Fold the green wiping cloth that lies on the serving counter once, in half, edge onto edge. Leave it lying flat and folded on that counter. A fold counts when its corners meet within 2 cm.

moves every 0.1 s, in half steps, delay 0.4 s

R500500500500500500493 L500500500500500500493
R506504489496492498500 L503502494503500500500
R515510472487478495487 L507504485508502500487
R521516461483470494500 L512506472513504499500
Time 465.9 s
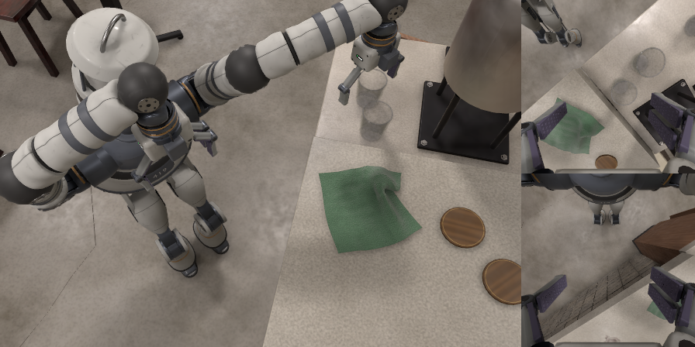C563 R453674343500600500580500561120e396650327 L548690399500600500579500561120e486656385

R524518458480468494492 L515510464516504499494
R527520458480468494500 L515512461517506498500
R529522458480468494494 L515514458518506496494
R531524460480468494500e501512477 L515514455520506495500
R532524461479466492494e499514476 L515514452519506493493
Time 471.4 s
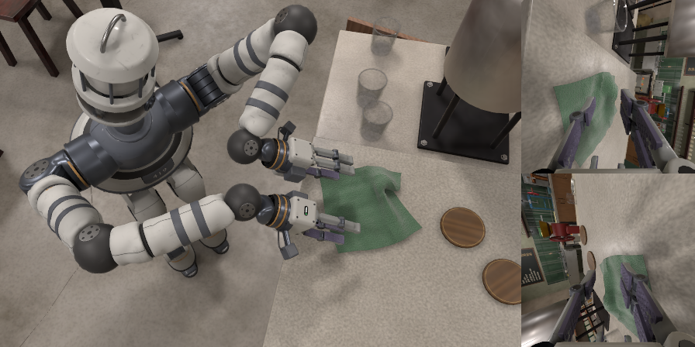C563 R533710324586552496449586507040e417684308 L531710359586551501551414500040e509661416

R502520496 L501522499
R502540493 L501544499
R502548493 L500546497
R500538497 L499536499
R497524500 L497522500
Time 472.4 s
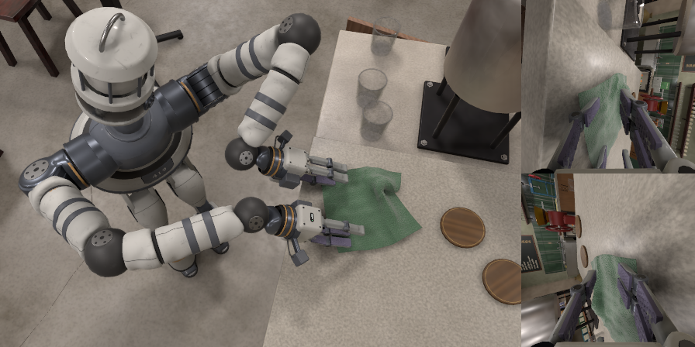C563 R535720325587549499451587500038e420689308 L530720359587550499550413500038e512664413

R435504460501524501500e456484471 L461500465500518500500
R430502459500526503500e455486473 L459500462500520500500
R428502458500526503500 L459502459499520501500
R429504460500526503500 L459502459500520503500
R434504463500524503500 L461500462501520501500
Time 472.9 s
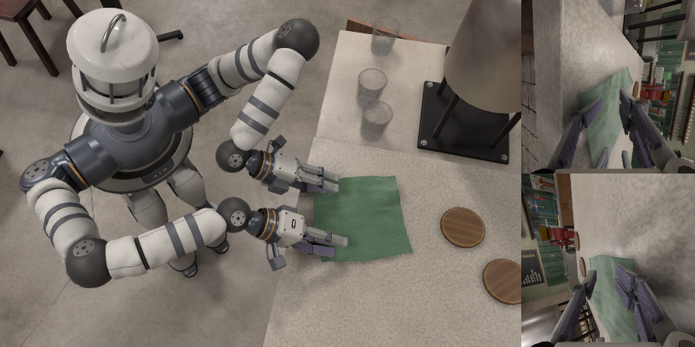C563 R525721319586549487452587507038e413687302 L523721353586550490549413494037e510664409

R444502467500522503500 L468500467500518500500
R455504473500518503500e478496491 L475500474500514500500
R467502479500514503500 L481500480500510500500
R481490488500504503500 L490490490499502501500
R487480495499494501500 L493478498499496501500e496494501
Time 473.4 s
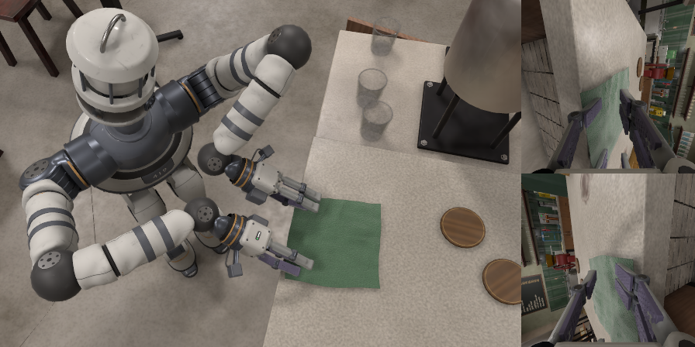C563 R507720309581549469454587518038e401684296 L513721343583550475548413485037e506661402

R469480505500486500500 L470480506500492500500e482488487
R444492514500482500500 L444494514500490500500e463484466
R435516515500480500500 L435516515500490500500e456490451
R446536513500482500500 L446534513500490500500
R477548505501488501500 L477548505
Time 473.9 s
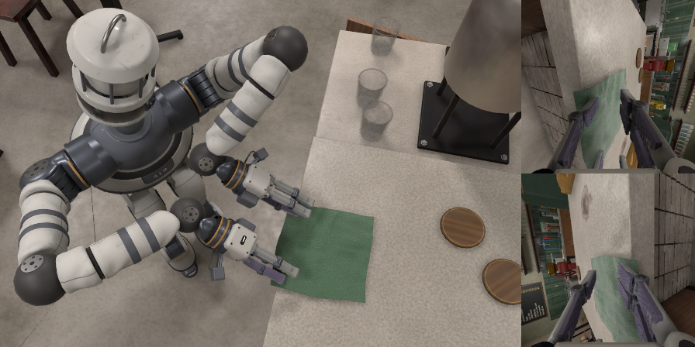C563 R500718306580550466454587519039e395682294 L508718340582550472548413484039e504660400

R507546499501494501500 L509546497
R538528491 L540528493
R554510487e542512504 L554510487
R538502491 L538502491
L514500498
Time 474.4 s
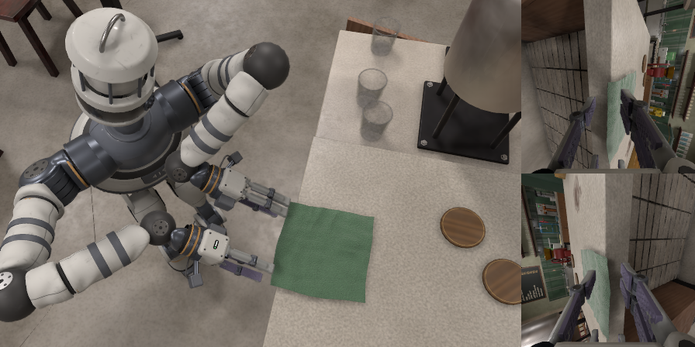C563 R488725308584550478452587513040e382686288 L497725342584550478548413488040e495659389

hold
R499498499
R501498499 L501498499
R501488499 L500488500
R500474500 L500474500
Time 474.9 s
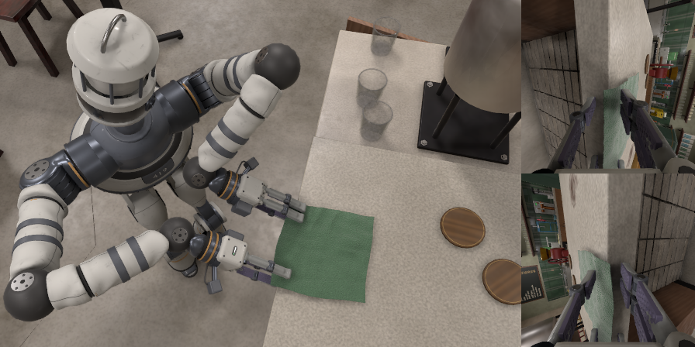C563 R496727307584550478452587513040e388688289 L505727341584550478549414488040e499661391

R500468500 L500468500e501492516
R500472500 L500472500500498500500e501494513
R500484500 L500484500
hold
R500498500
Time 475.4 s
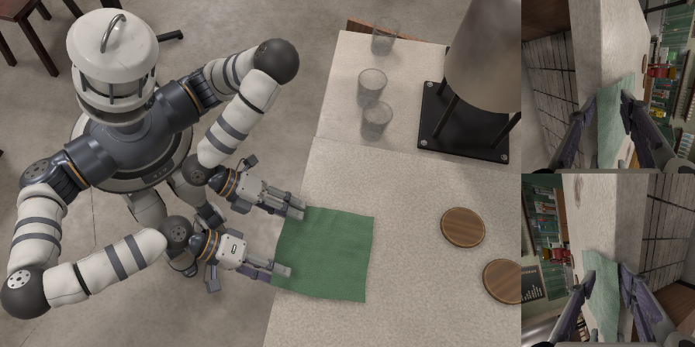C563 R496723306584550478452587513040e388687289 L505723341584550478549413488040e499660392

R500500500500500500460 L500500500500500500460
hold
hold
hold
hold
hold
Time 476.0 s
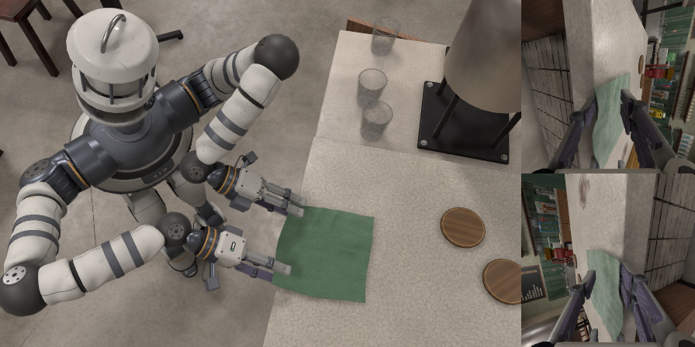C563 R496720306584550478452587513040e387684290 L505720341584550479549414488040e499659394

hold
hold
hold
hold
R499470499501500504500 L501470501501500501500
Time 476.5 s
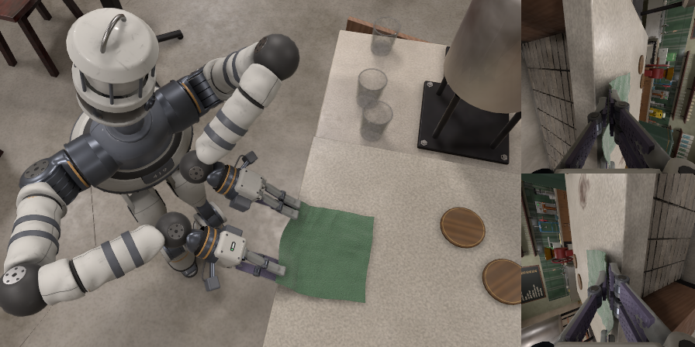C563 R496720306584550478452587513002e387684290 L505720341584550479549414488001e499659394

R496436496503500509500 L500436503503500509500
R492412500502500517500e494442528 L493412507505500517500e507480557
R487404501505500526500e503444533 L486406505506500524500e506486552
R482402504508500531500e513448537 L483404505508500528500e502488540
R477402505509500533500e523452542 L477402505508500531500e499494523
R474404508509502533500e533454546 L474402508508500531500e496494507
R472412508509502533500e541460552 L473412509509500530500e489494494
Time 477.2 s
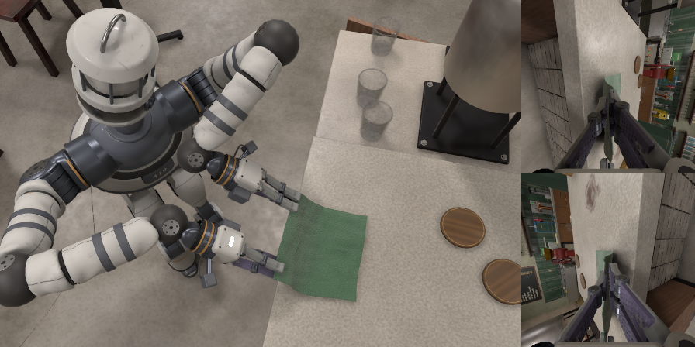C563 R495709306581555479446583514002e386676294 L504709341580556480554417486001e500656402

R472434508506500530500e540468548 L473436506508500528500e486492488
R474464508506500527500 L474464505508500526500
R482492504505502520500 L482490504507500519500
R492516500503502511500 L493516501504498510500
R503536497 L504536499500498503500
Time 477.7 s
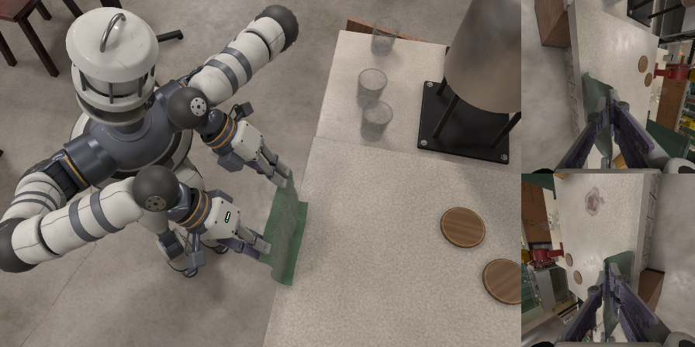C563 R489683308561578485425563520002e392664305 L498683343560578484576438481001e499653408

R517544495499500499500 L517544495499500499500
R540540490497500491500 L540538490497500491500
R560528485495500486500 L560526485498500486500e525520504
R578520478495500480500 L578520481496500482500e528522504
R590516476495500477500 L588518477493500479500e528524506
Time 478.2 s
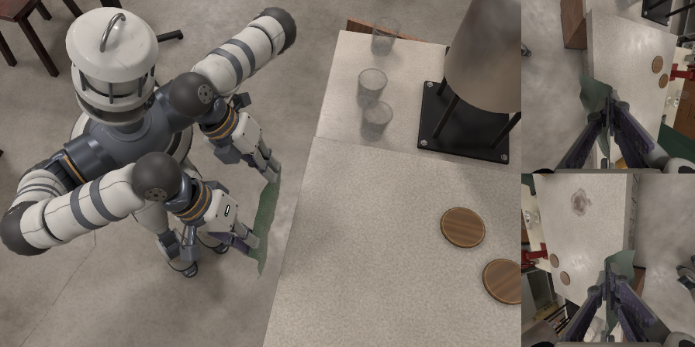C563 R485682309549586488416550522002e397662309 L494682344549586488584449479001e499654406

R595522476492500474500 L594522474492500474500e527524508
R597532474491502473500 L595530476494500473500e528528506
R591538474494502473500 L591538477494500476500
R587548475494500476500 L587548478493500479500
R574552479495500480500 L573552481493502481500
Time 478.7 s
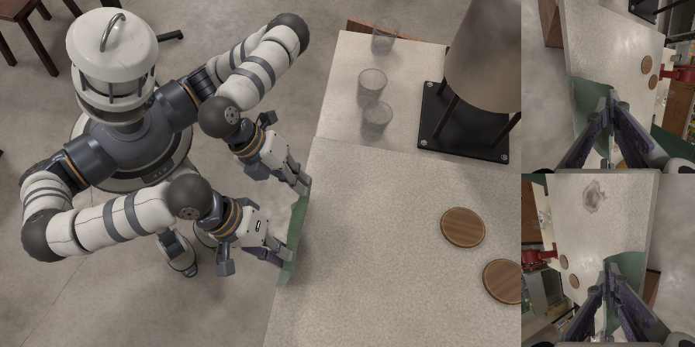C563 R502689304559579485423561520002e405668309 L511689340560579485576438481001e506659407

R561554483496500484500 L560556485496502484500
R538546491497500489500 L537548490497500489500
R519540493497500491500 L518538496497500494500e514520495
R506522497e500514489 L506522500
hold
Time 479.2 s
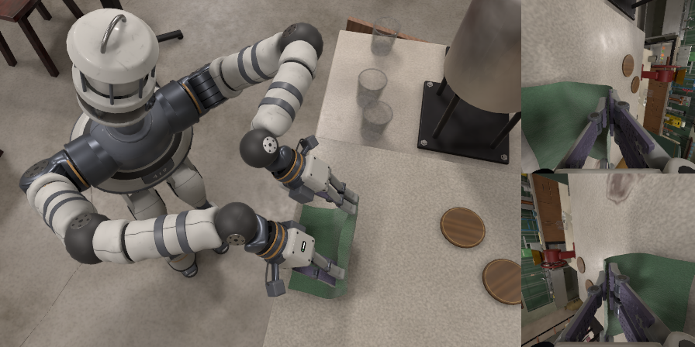C563 R525701298574565481437576516002e417679311 L534701334574565481563424484001e513667408

R500502500 L500502500
hold
hold
R476512506500500503500 L476512506
R450526514 L449526516501500501500
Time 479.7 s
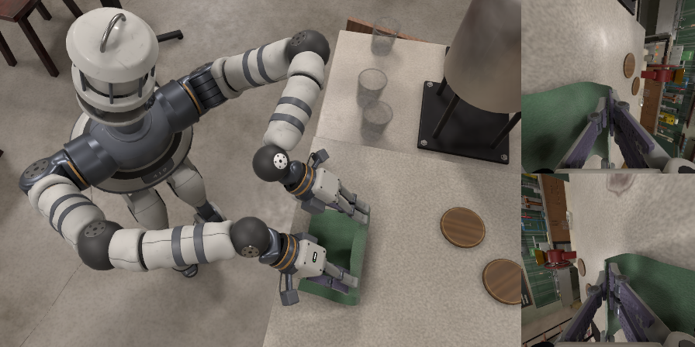C563 R531709297577560481442580515002e419684309 L540709332577561480559421485001e516671408

R427534519 L426532521
R420536523e432478460 L419536522e489494480
R426536521e439486467 L424536522e491496476
R439532517e453492476 L439532520e491498476
R461522512e472494488 L461520512
R481516507501500504513e487498495 L480514505501498501513
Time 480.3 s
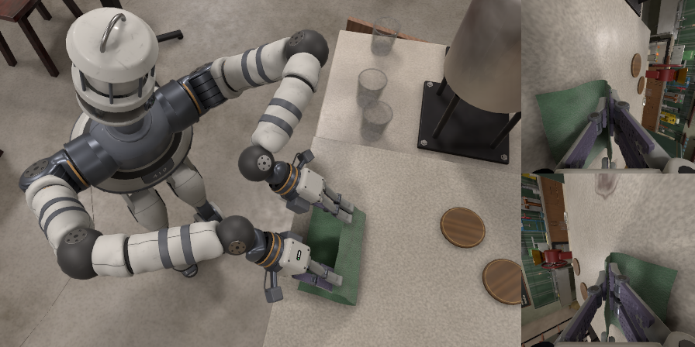C563 R522713300577560480442580515002e410680304 L530713335577561480559421485001e515670407

R493508501e496504496 L493508501
R496504501500500500500e497502497 L496504501
hold
hold
hold
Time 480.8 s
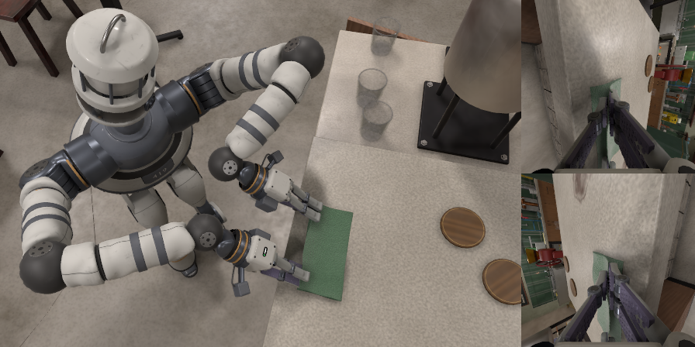C563 R508720304577561481440579515002e399678298 L516720339577561480559421485001e513669402

hold
hold
R487498504 L487500504
R472494508501500501505 L473496506499500501505
R457482510501500504500 L457482510501500504500
R453468511501500507535 L452466513503500509535
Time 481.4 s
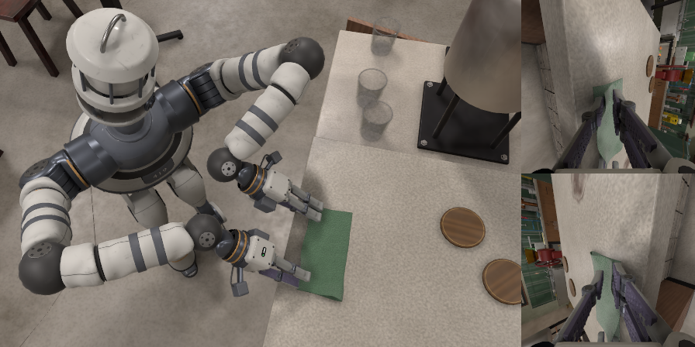C563 R508721304576561481441579515015e399678298 L516721339577561481559421485015e513669402

R462438509504500513500e473470509 L460438510504500513500
R473412506504500518540e491466520 L473412506505500517540
R493404504505500520529e515468530 L491404503505500520531
R507416502505500517500e530476532 L507416499505500517500
R508450500503500511500 L511452497503500509500
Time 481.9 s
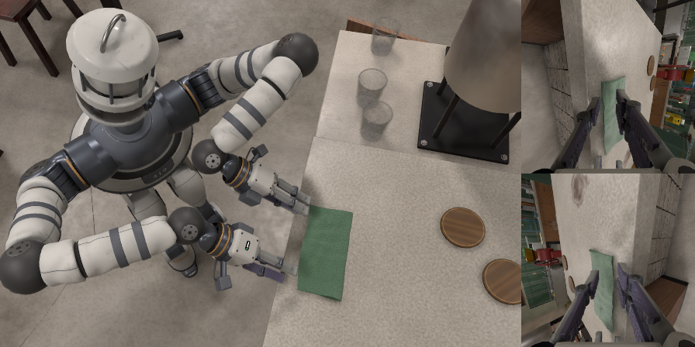C563 R499716306574564481438577516042e392674297 L507716341574565481563424484037e509665401

R504480502501500504500 L504482499500500503500
R500498500
hold
hold
hold
